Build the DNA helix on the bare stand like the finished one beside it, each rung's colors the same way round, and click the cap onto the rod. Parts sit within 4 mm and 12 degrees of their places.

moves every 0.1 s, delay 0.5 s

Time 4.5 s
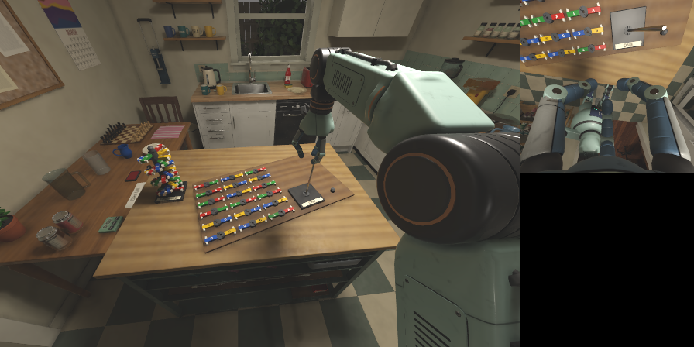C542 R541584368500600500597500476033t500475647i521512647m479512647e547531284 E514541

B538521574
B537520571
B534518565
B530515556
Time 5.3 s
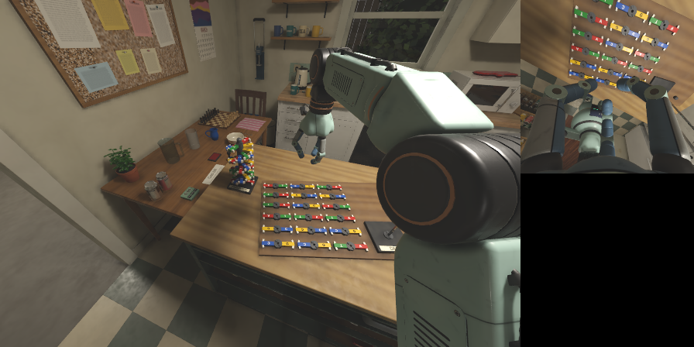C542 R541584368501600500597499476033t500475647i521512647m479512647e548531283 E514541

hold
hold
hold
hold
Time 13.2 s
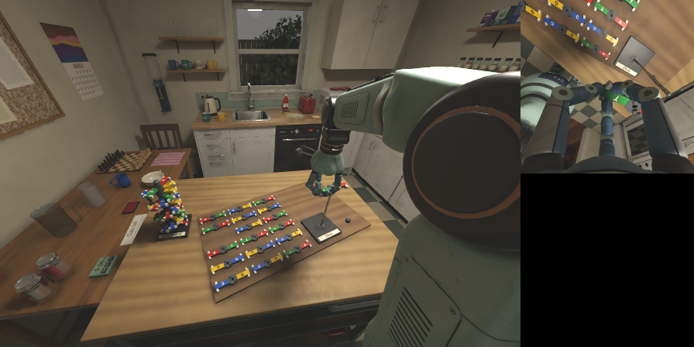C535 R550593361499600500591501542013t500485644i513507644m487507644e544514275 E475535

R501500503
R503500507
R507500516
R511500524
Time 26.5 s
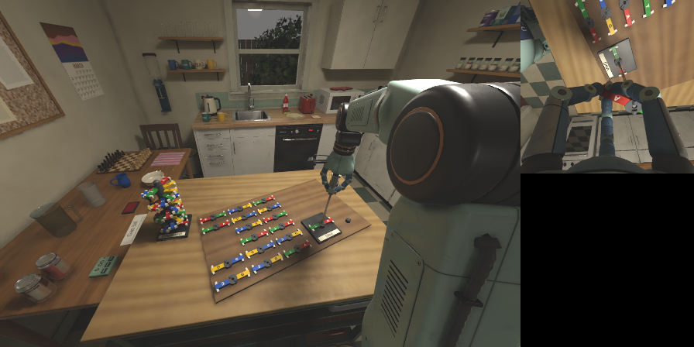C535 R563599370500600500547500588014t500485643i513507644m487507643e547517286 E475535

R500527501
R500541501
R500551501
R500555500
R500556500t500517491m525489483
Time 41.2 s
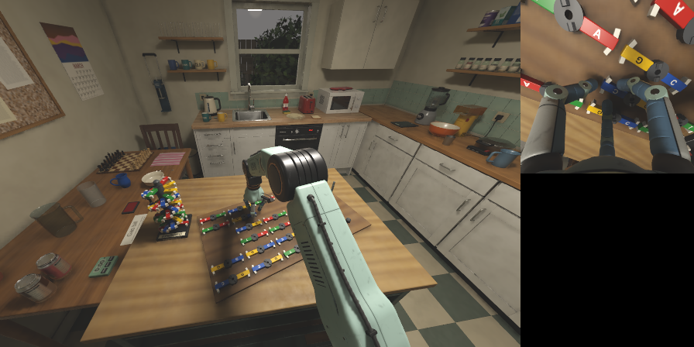C535 R493660400500600500409500458033t500476647i521512647m478512646e519554328 E475535

R500500500t500512492i483490489m516491489
R500496500t500520487i474485480m526485480
R500488500
R501471499m524487483
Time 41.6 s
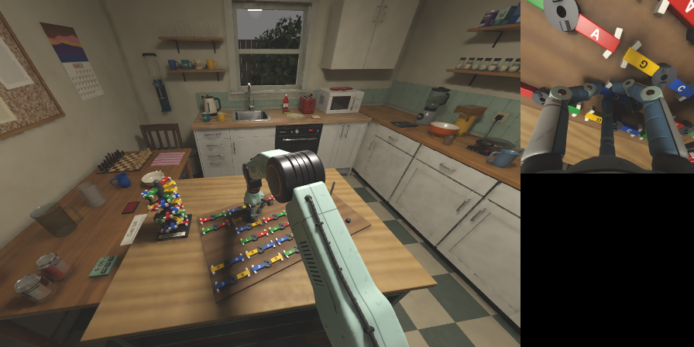C535 R493662400500600500409500458018t500483646i515508645m485509645e519555329 E475535

R504455496500502500500
R513444487499506500500
R523441478499511500500
R532442470500516500500
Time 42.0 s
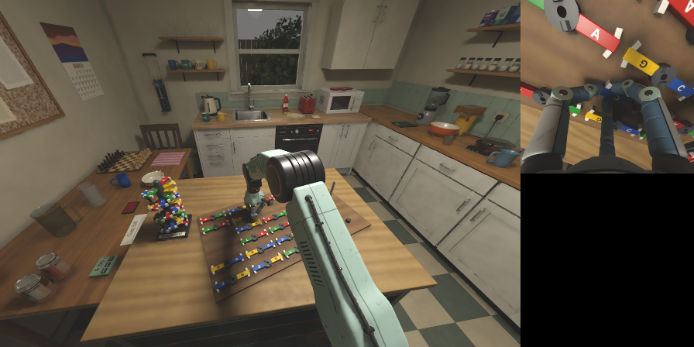C535 R493661400500600500409500458014t500485644i513507644m487507644e519554328 E475535

R538445464500518500500
R540447462499519500500
R542446461499520500500
R541447461499520500500
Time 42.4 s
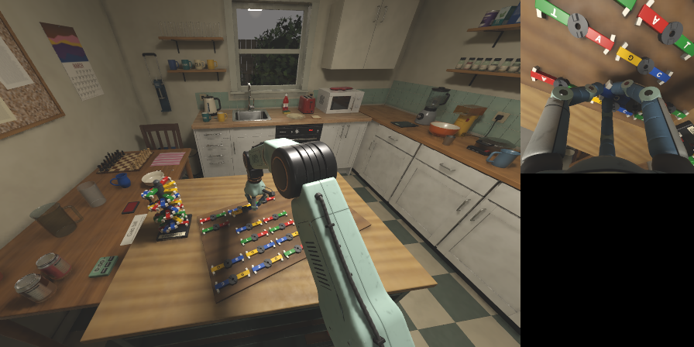C535 R497641396500600500407500464014t500485644i513507644m487507644e524540318 E475535

R542448461499521499500
R546455465499522499500
R551465471499523500500
R557479486499523500500
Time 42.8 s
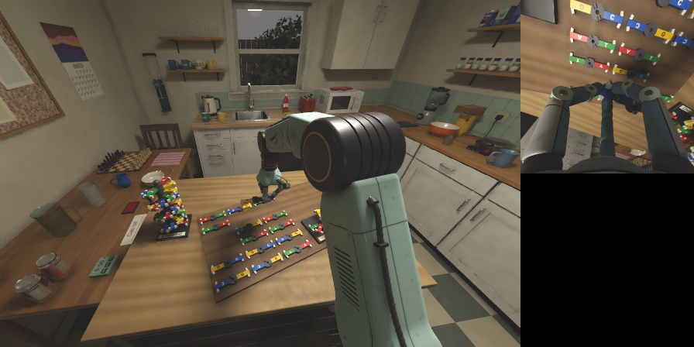C535 R513617381500600501401500490014t500485644i513507644m487507644e535523298 E475535

R561492501499523499500
R562499511499523499500
R563500514499524499500
R560500513499522499500
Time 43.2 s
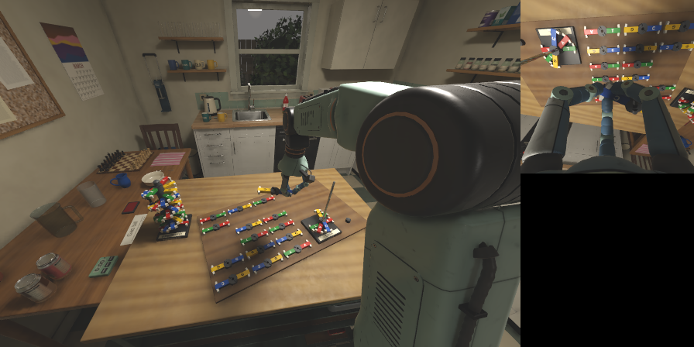C535 R532597367500600501402499521013t500485644i513507644m487507644e542515279 E475535

R553501511500519499500
R537501508500513499500
R520500505500507499500
R508500502500503499500
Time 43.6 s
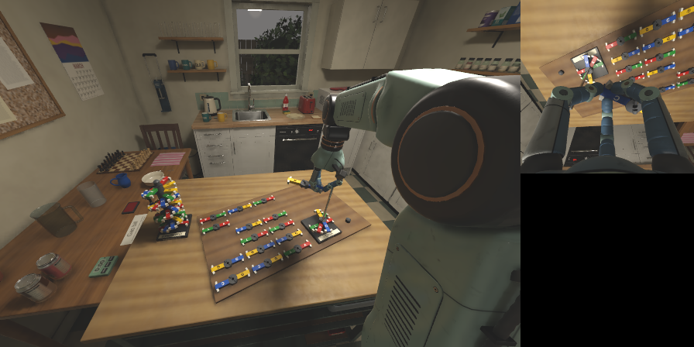C535 R558593367499600500415499553014t500485644i513507644m487507644e547516282 E475535

hold
hold
hold
R500500502
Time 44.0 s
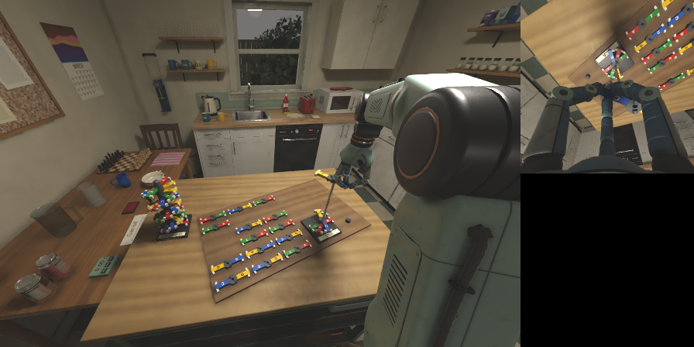C535 R577593371500600500430500572013t500485644i513507644m487507644e551518289 E475535

R501501502
R501504501i475487482m525488483
R500508501
R500511501
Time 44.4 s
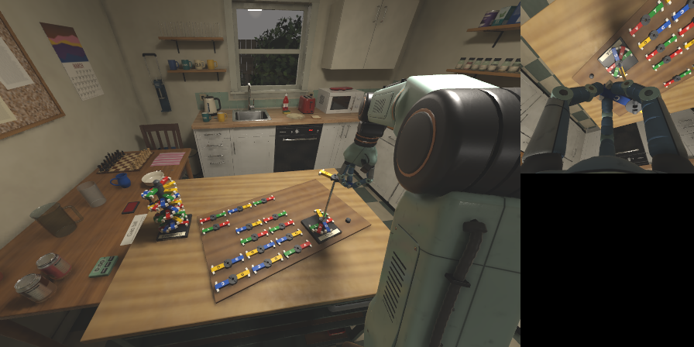C535 R578593371500600500431501573013t500485644i513507644m487507644e552518289 E475535

R500513500
R500511500
R500507500
hold
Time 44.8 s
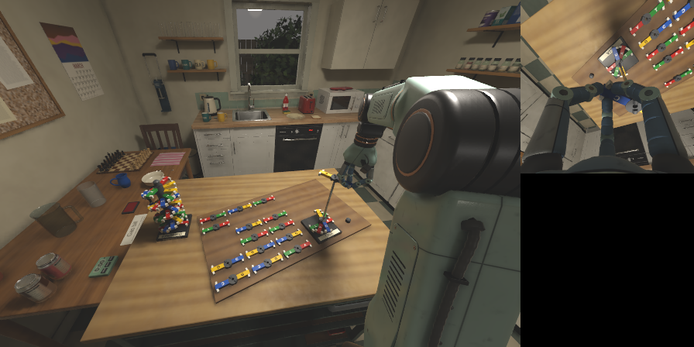C535 R578594372500600500431501573013t500486644i513507644m487508644e552518290 E475535

R500501500
hold
hold
R500505501
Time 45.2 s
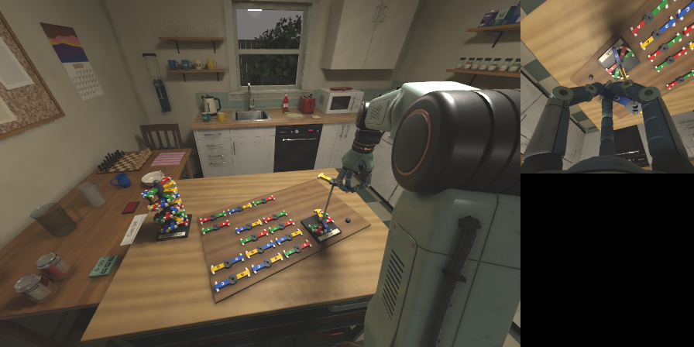C535 R578599372500600500431501573013t500485644i513507644m487507644e552519291 E475535

R500514501
R499531500
R499547500
R500557501
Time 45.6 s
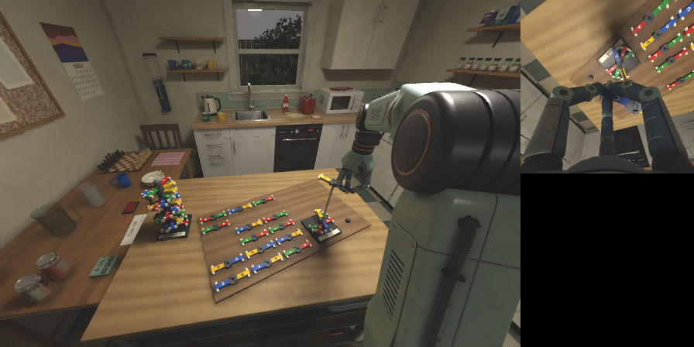C535 R578599372500600500431501573013t500485644i513507644m487507644e552519291 E475535

R500561501
R500560501
R499558501501499500500i474489482
R499547501
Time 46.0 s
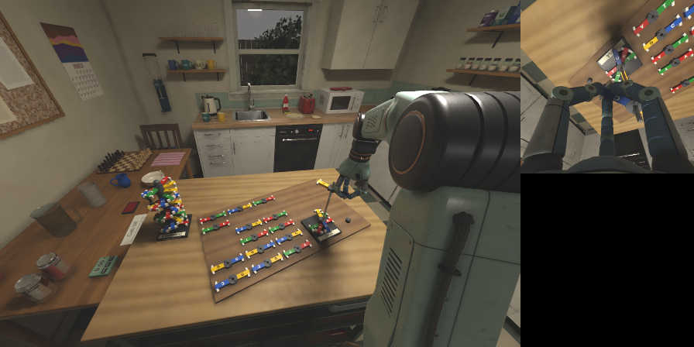C535 R578612372500600500431501573013t500485644i513507644m487507644e553520294 E475535

R499534501
R499519501
R499510501t500514492i480491487m519490488
Rt500505498i493497497m507497497
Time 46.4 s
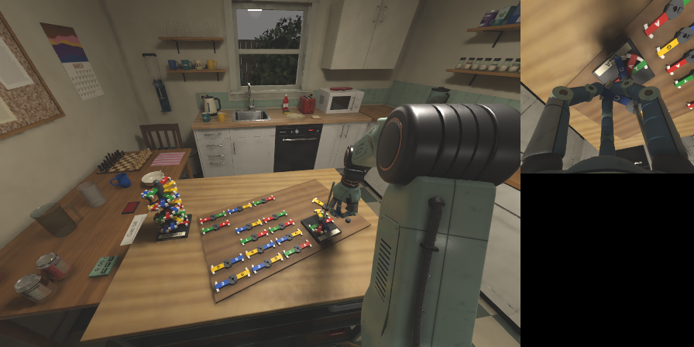C535 R578638372500600500431500573013t500485644i513506644m487507643e555526304 E475535

R500501501t500499500i501500500m499501500
R500498501t500497500i502502500m498502500
R500497501t500497500i503502500m497502500
R500497501
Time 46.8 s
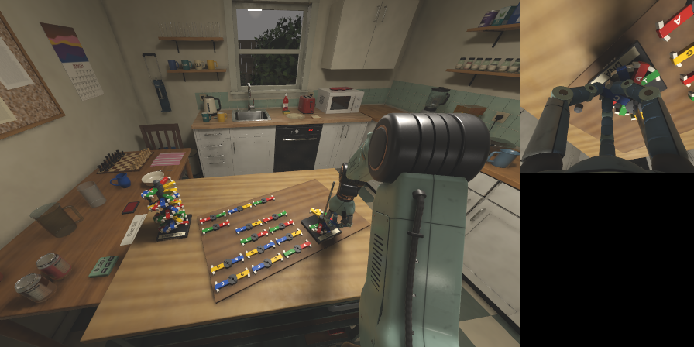C535 R578648372500600500431500572014t500485644i513507644m487507644e557529308 E475535

Rt500499500
Rt500498500i502502501m498501501
Rt500497501i503503502m497502502
R500498500t500496502i503503502m496503502
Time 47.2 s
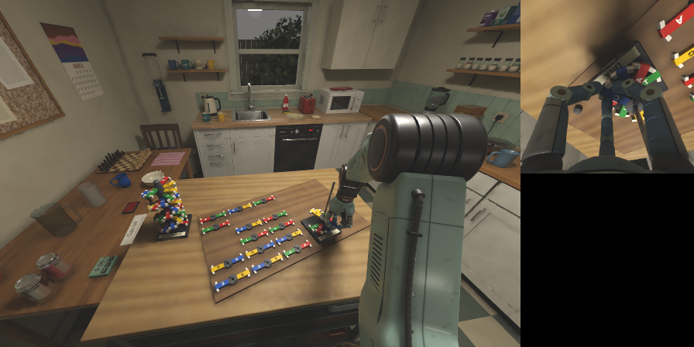C535 R578648372500600500431500572020t500481645i516508644m485509644e557529308 E475535

R499494500i503502501
R499489500t500497501
R500485497499501500500i502501500
R499483493499503500500m499501501
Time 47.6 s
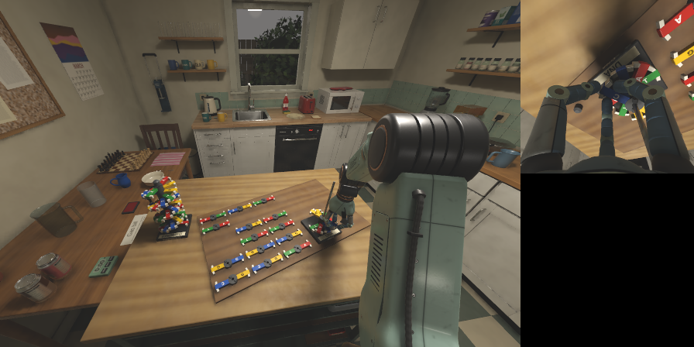C535 R579647372500600500431500572025t500479645i518510645m482510645e557529308 E475535

R491489484500508500500
R479496475500515500500
R461500475500521500500
R445501480500525500500
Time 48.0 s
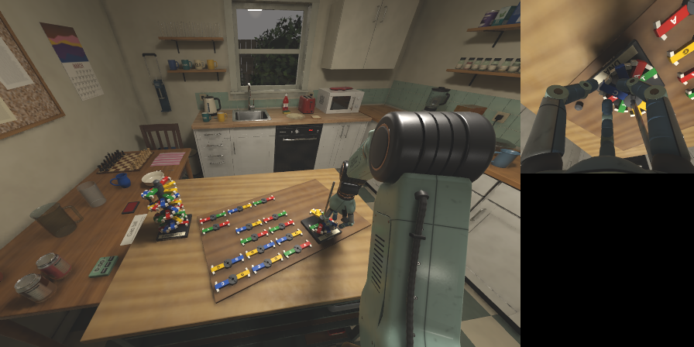C535 R578643372500600500431500573032t500475647i521512646m480512646e556527306 E475535

R438500483500527500500
R437500483500528501500
R436500483500528501500
R436500483500527501500
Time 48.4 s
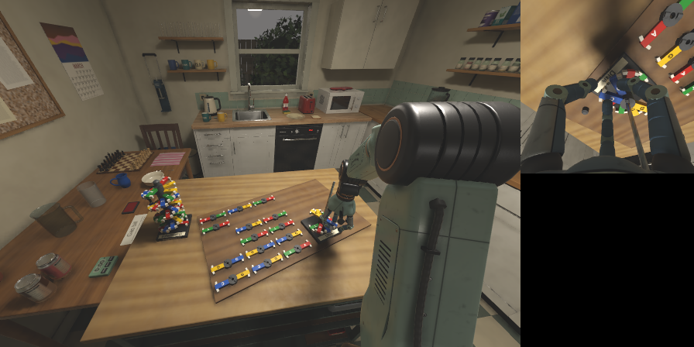C535 R569640363500600501448500585034t500475647i522512646m478513647e551522298 E475535

R435500483500527501500
R435501483500528502500
R436501484500528502500
R436500484500527501500
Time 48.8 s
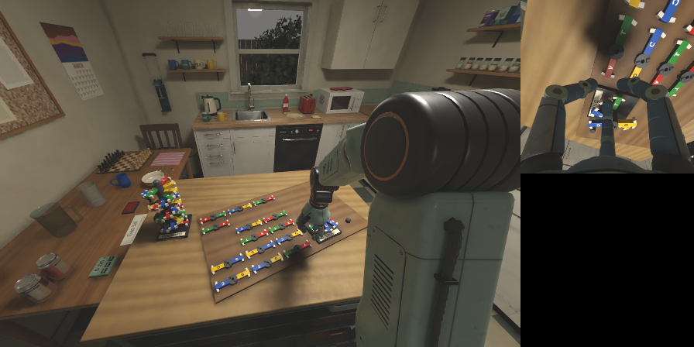C535 R542640355501600501486500599034t500475647i522512646m479513647e542519290 E475535

R436500484500527501500
R435500483500528502500
R435500483500528502500
R436501484500527501500
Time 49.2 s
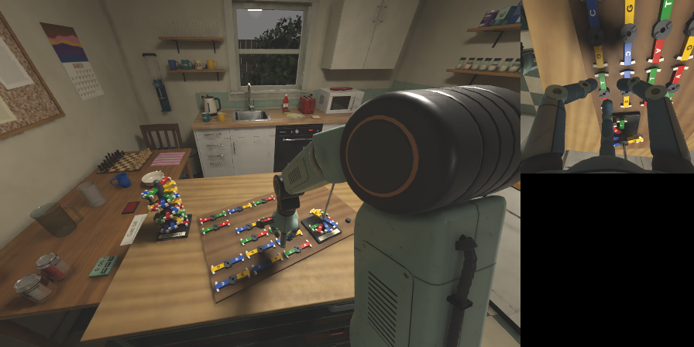C535 R515640347501600501527499596034t500475647i522512646m479513647e535518287 E475535

R435505484499527501500
R439511485499525502500
R451525488500521502500
R466537491500515501500
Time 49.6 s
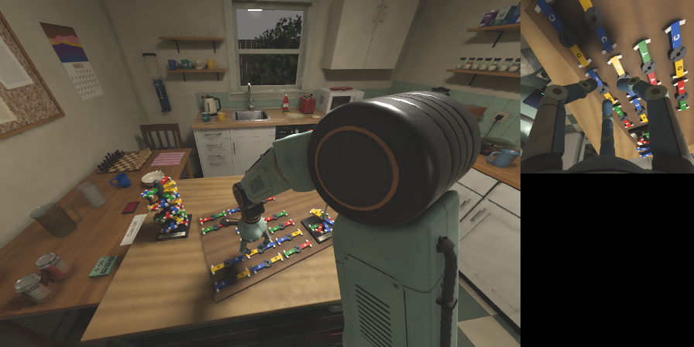C535 R488640340501600501563499577034t500475647i522512646m479513647e526520287 E475535

R481534496500508501500
R493521499
R499510500
hold
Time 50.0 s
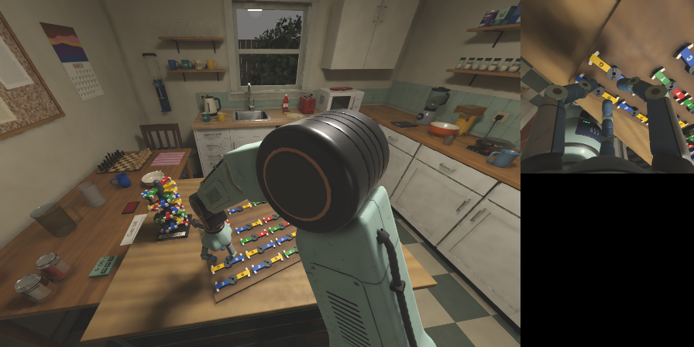C535 R463646333501600500587499549034t500475647i522512646m479513647e513526290 E475535

hold
hold
hold
R501502500
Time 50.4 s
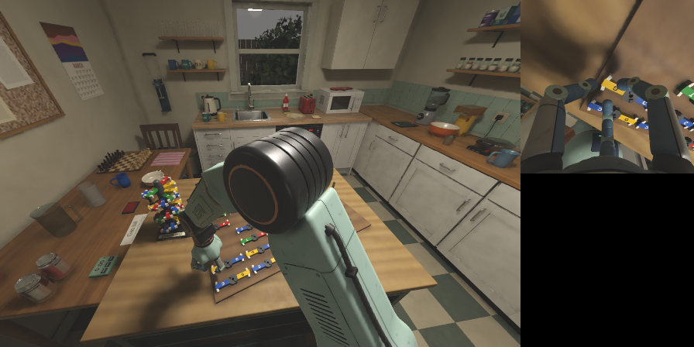C535 R458656332500600500590500543034t500475647i522512646m479513647e506531294 E475535

R501505500
R501510501500501500500
R500514501t500506500i496498501m506496500
R500512500t500504499i498499499m503498498
R500507500t500511496i487493495m514492494
R500503500t500505500i496498500m504497500
